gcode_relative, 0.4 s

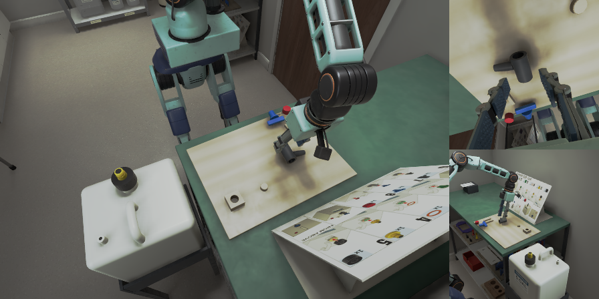R 547 104 69, -31 3 -95, -8 -100 0, 56. Base. Camera 842 -203 597, -54 21 -81, 40 92 -3

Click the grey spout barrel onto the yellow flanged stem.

G91 G1 X-8.4 Y1.3 Z-30.2 A0.0 B0.1 C-0.4 S55.8
